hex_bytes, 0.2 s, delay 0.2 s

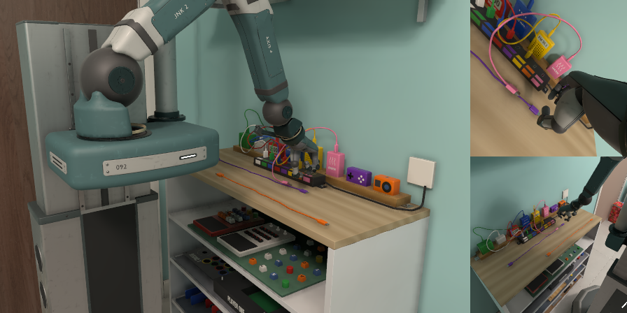R 200 331 1095, 7 100 1, 78 -6 62, 9, tips 17 30 106, 18 64 108, 6 43 74. Base. Camera 376, 0 24 97, 100 -1 0

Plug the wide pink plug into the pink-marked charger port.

800800800800800800E72800800800800800800800800800800800800
